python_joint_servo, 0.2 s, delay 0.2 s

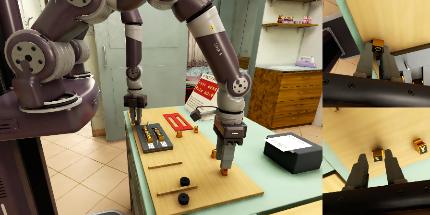R joints 11 42 26 80 -1 33 5, 494 -273 62, -1 -1 -100, 25 97 -1, 32. L joints -15 21 43 117 -2 -1 -100, 296 124 42, -1 0 -100, 89 -46 -1, 17. Torso joints 688. Base. Camera 204 -662 375, 25 91 -32, 97 -26 0
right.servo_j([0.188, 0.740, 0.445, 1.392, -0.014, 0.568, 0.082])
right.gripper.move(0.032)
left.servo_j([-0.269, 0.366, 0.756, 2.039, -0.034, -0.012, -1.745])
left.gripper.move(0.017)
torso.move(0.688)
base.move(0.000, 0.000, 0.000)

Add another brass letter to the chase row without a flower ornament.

left.servo_j([-0.272, 0.255, 0.689, 2.114, 0.007, 0.088, -1.686])
left.gripper.move(0.000)
